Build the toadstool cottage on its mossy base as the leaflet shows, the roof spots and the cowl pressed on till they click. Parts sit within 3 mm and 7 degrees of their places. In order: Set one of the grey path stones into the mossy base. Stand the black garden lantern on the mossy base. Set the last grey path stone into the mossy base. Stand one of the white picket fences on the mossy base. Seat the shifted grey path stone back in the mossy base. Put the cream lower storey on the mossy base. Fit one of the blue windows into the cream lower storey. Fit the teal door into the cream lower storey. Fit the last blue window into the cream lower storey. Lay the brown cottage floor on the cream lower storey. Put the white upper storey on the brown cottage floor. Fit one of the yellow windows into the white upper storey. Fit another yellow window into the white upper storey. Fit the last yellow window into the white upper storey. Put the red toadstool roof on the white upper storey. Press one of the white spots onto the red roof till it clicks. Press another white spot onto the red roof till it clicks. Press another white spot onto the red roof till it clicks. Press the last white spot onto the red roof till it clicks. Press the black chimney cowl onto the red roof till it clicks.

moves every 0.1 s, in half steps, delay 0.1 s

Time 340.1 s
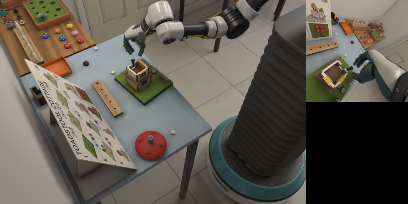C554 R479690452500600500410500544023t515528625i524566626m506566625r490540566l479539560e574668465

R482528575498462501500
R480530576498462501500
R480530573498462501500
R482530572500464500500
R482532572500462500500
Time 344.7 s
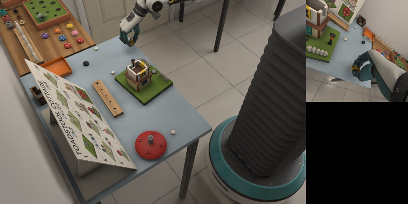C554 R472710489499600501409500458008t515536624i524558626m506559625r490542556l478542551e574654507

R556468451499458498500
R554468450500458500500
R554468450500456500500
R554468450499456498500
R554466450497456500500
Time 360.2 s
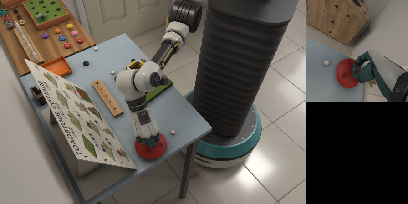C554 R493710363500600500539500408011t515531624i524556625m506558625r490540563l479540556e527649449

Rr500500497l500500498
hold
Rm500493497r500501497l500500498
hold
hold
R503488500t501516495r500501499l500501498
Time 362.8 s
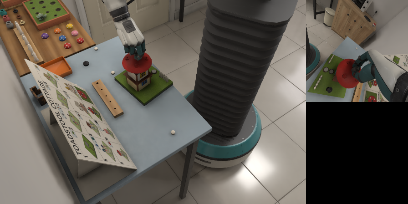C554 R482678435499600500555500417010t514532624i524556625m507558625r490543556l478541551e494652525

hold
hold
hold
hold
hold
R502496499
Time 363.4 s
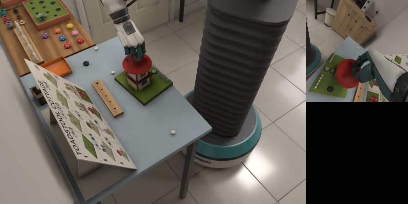C554 R482680435500600500556500417010t514532624i524556625m507558625r490543556l478541551e494653525

R500496497
hold
hold
hold
R504496499500502500500t504523492
R506496498500504500500
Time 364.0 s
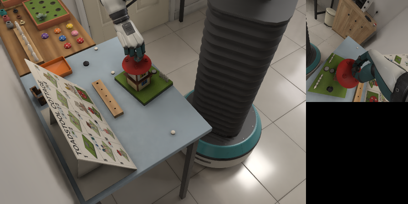C554 R481680435500600500556500417010t514532624i524556625m507558625r490543556l478541551e494653524

R508498494500508500500
R506502495
R505506496
R504508499
R503508500
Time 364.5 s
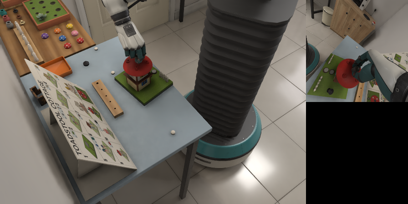C554 R482682434500600500553500415010t515532624i524556625m507558625r490543556l478541551e496655524

R503508500
R503494500
hold
hold
hold
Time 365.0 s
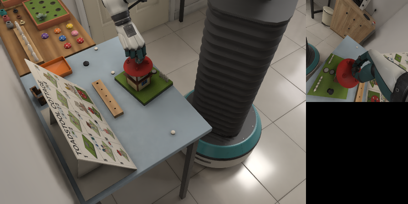C554 R482682434500600500553500415010t515532624i524556625m507558625r490543556l478541551e496655524

hold
hold
R502490499
R502484499
hold
R503490500
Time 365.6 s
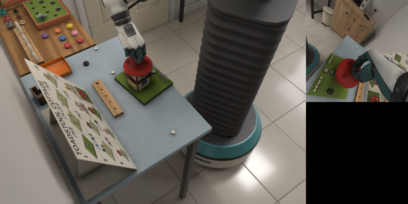C554 R482682434500600500553500415010t515532624i524556625m507558625r490543556l478541551e496655524

hold
hold
hold
R501496502
R501498502
R501502502
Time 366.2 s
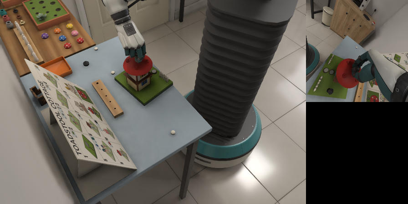C554 R482681434500600500553500415010t515532624i524556625m507558625r490543556l478541551e495654524

R502506499502500499500
R502508499
R502508499
R503508500t504523491i497489496
R503494500
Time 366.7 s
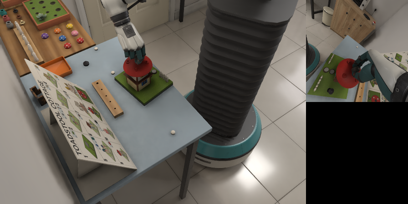C554 R482683434500600500553500415010t515532624i524556625m507558625r490543556l478541551e496655524

hold
hold
hold
hold
hold
R504490502498500501500
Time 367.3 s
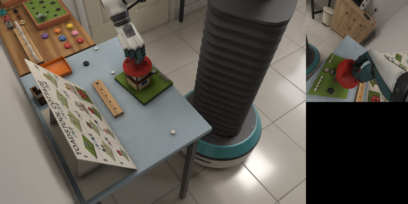C554 R482682434501600501553500415010t515532624i524557626m507558625r490543556l478541551e496655524

R504484502
hold
hold
hold
R503494497500498503500
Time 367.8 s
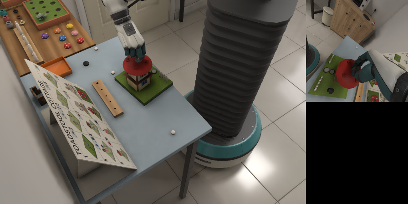C554 R482681435500600500553500415010t516532624i524557626m507558625r490543556l478541551e495654525

R503496497500492503500
R503498495500486500500
R505502496
R505504496500494500500
R503508500
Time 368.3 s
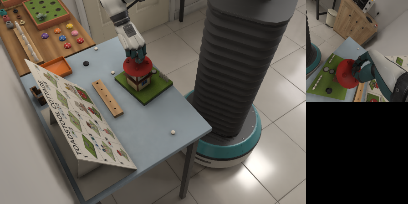C554 R482682434500600500558500418010t516532624i524557626m507558625r490543556l478541551e496655522

R503508500t502522491
R503494500
hold
hold
hold
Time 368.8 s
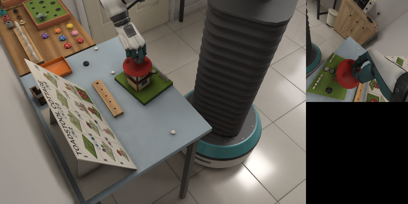C554 R482682434499600500559500419010t515532624i524556626m507557625r490543556l478541551e496656522

hold
hold
hold
hold
R502490499
R503484500
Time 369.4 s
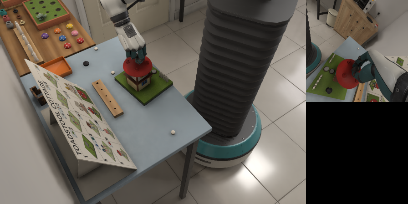C554 R482682434499600500559500419010t515532624i524556626m507557625r490543556l478541551e496656522

hold
R503490500
Rt501523492m499490495
hold
hold
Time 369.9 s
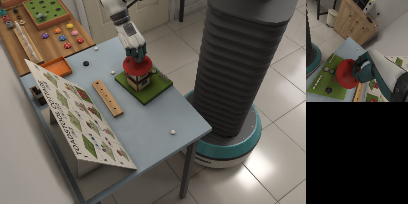C554 R482681434500600500559500419010t515532624i524556626m506557625r490543556l478541551e496655522

R502496499500502500500
R503496500502502499500
R501500502502502499500
R503504500
R503508500
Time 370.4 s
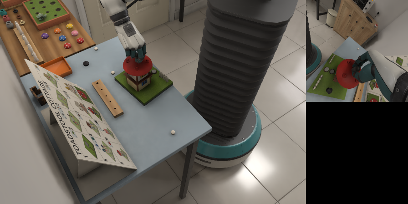C554 R482681434500600500558500418010t515532624i524556626m506558625r490543556l478541551e496655522

R503508500
R503508500
R503508500
R504504499
R503494500
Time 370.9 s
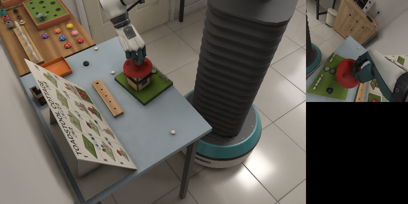C554 R482684434500600500558500418010t514532624i524556626m506557625r490543556l478541551e497657522

hold
hold
hold
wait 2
R503498497t501521492i498491496m499491496
Rt500510497i499496498m500496498
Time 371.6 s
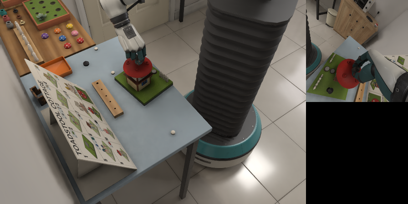C554 R482684434500600500558500418010t514532624i524556626m506557625r490543556l478541551e497656522

Rt500499500i500501500m500501500
Rt500497500i500502500m501503500
Rt500496500i500504500m500505500
R503498500t500493500i500512500m500510500r500499502l500498502
Rt501493500r500498506l500498505
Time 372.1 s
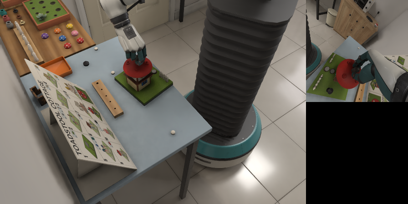C554 R482684434500600500558500418016t514528624i524558625m506560625r490543556l478541551e497657521

Rt501498500i500507500r500499504l500499504
Rt501502500r500497504
R502486499r500498504l500500503
R502470499498500501500l500501503
R503454500
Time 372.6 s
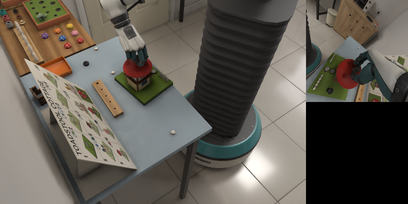C554 R482683434500600500558500418029t515524624i524569625m506569625r490539563l478540556e497656522

R503444500r500501501l501500502
R503454500r500501501
R502474499r500501501
Rl500499501
hold
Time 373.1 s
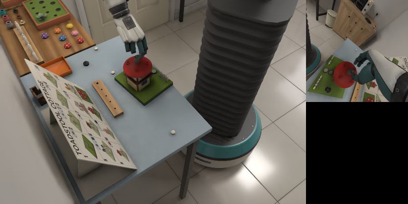C554 R482674434500600500558500418029t515525624i524569625m506569625r490540565l478540559e492651523

hold
Ri500501500l501500500
Rt499494501i499507502m500494497
Rt500482502i497520502m499482484
Rt500471500i494529499m500475464
Rt500471497i493527496m501482460
Rt500480497m501496472
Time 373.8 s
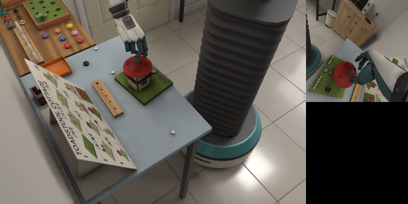C554 R482674434500600500558500418046t515508626i521589627m505549606r490540566l479539560e492651523

Rm500499488
Rm500500495
Rm500500496
hold
hold
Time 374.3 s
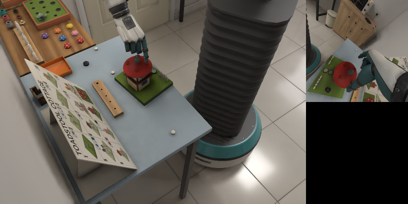C554 R482674434500600500558500418071t515488623i516605624m506543577r490540566l479539560e492651523

hold
hold
R500508469t500510502i499491502
R500520435500498500500t500516501i499482497
R505532402500496497500t500514499i500484495
R511540392500494500500t500510494i500486486
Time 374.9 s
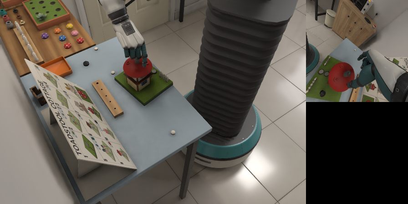C554 R482677427500600499558499419051t515500625i515590623m506544574r490540566l479539560e497657513

R527550395501490502500t500510488i501488486
R544558406501488502500t501511485i502489490
R557564416500484503500t501511488i502490496
R564566423498484501500t501512493i501494499
R565566425498484501500t500503499i500499499
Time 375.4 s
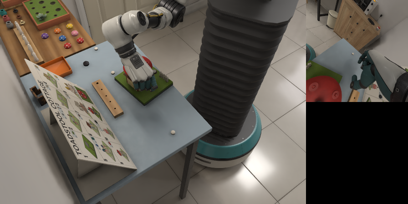C554 R489689405501600500564500424027t516516609i517573608m506544574r490540566l479539560e516666481

R565566425498484501500t500504498i501494498m500500498r500500498l500500498
R565568422498484501500t500501499i500499500m501500500r500500501l500499500
R565568425498484501500t501502500m500500501r500500501l500500501
R562564430498486501500t501502500i500499500m500500501r500500501l500500501
R555558438498488501500t501507499i501493498m500500497r500500497l500501498
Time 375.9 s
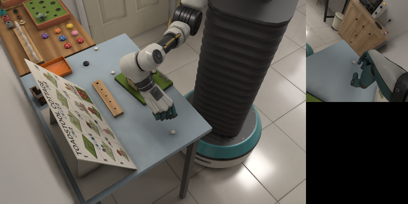C554 R506708385501600500575499434018t517523606i517569607m506544574r490540566l479539560e530664463

R543552451498490501500t500502500i500498500m500500499r500500499l500500499
R527544470t500499500i500503501m500500501r500500501
R515528487498496501500i499505502l501500501
R506510498r500500501
hold
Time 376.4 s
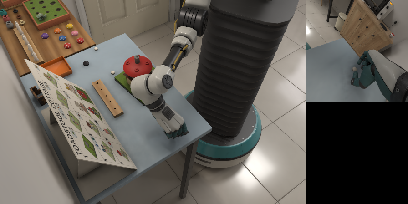C554 R513719376500600500579500439016t517525606i517569608m506544574r490540566l479539559e534657453

hold
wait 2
R503508500t500501500i501498499
R503518500501500502500t500505499i501494498m500500498r500500498l500500499
R503522500t500502500i500497499m500500499r500500499l500499500
R503518500t500506498i500494498m500500498r500500498l500500498
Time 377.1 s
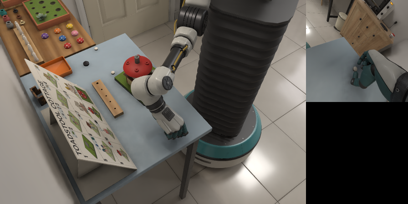C554 R513721376500600500580500439014t517526606i518567607m506544574r490540566l479539559e534657453

R503510500t500499501i500502501m500500501r500500501l500500501
hold
hold
hold
hold
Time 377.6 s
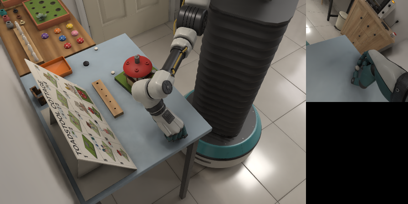C554 R513724376500600500580500439013t517527606i518567607m506544574r490540566l479539560e533655452

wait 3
R503498503
hold
hold
Ri499500500
hold
R503496500t500505500i500496500
R504498499
Ri500496501
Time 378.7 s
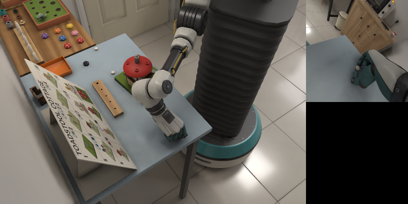C554 R513724376500600500579500439010t517529606i518565607m506544574r490540566l479539560e533656452

Rt500502500i500496501
Ri500496500
Rt500502500i500495500
R501500502t500498500i500499500
Rt500501499i500498499m500500499r500500499l500500499
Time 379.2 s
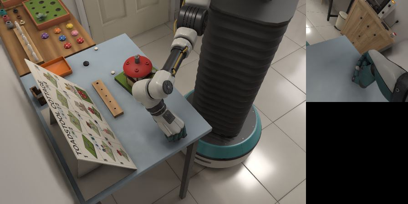C554 R513724376500600500580500439005t517532607i518560608m506544574r490540566l479539560e533655452

Rt501504498i501496498m500500497r500500497l501500497
Rt501506497i501495498
Rm500500497r500500497l501501497
Rt501505498i501494498m500500497r500500497
Rt500505498m500500497r500500497l500500498
Rm500500497r500500497l500500498
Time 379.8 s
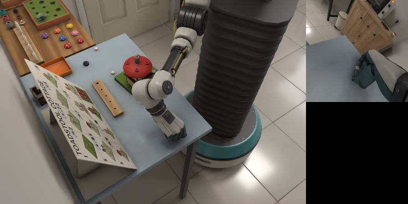C554 R513724376500600500580500439003t518533606i518560607m506544570r490540562l479540556e533655452

Rm500500497l500500498
R503496500m500500497r500501497l500501498
R501488502
R503476503m500501497l500501498
R503450503r500501498
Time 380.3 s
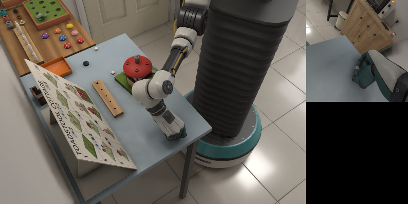C554 R513724376500600500579500439003t518533606i518560608m506544565r490541558l479540553e533655452

R501424504
R491408518502502499500
R478408539502504499500r499502499l500501500
R462422563502506499500
R450440578500508500500
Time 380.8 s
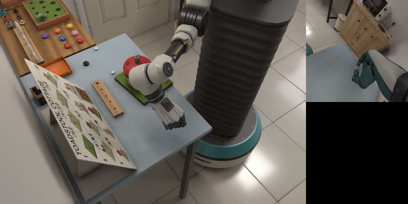C554 R511707379500600500579500438004t518533606i518560608m506545563r490542556l478541551e534660456

R445452587500508500500
R444456589500510500500
R444458589502510499500
R444458589502510499500
R445458590502508499500
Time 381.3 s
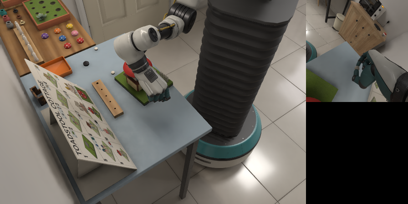C554 R498695399500600500574500432004t518533606i518560608m506545563r490543556l478542551e524667473

R446460589502508499500
R447464583500508500500
R453466575500508500500
R463474562
R473484546502504499500
